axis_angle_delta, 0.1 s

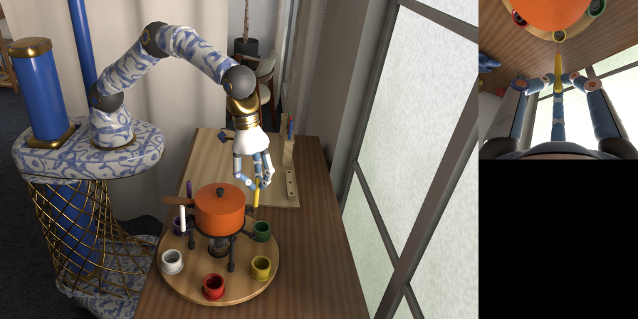R 581 -382 323, 24 -17 -95, 89 42 15, 9, tips 0 -14 146, 11 7 147, -9 6 146. Base. Camera 556 -1083 840, -3 84 -54, 100 7 5

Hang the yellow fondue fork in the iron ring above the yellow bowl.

position: 0.0 0.0 -0.5; gripper: 0.0; thumb: 0.1 1.4 -0.8; index: -1.4 -1.5 -1.0; middle: 0.6 -0.4 -0.3
base: 0.0 0.0 0.0
